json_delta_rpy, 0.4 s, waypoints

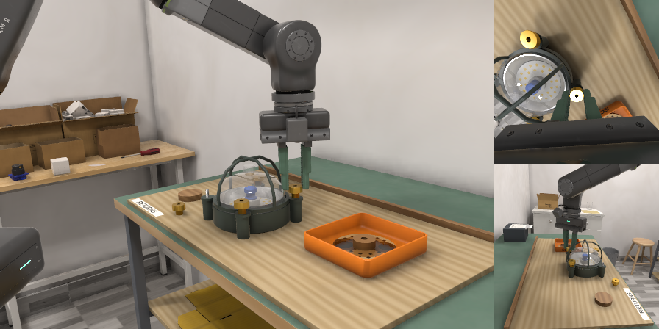R 628 136 79, 0 0 -100, 99 11 0, 23. Camera 616 -608 298, -9 97 -24, 100 8 -5

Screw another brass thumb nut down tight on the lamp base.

{"arm": {"position": {"x": -0.2, "y": 0.3, "z": -0.9}, "rotation": {"roll": -0.1, "pitch": 0.0, "yaw": -51.7}, "grip": 0.00}}
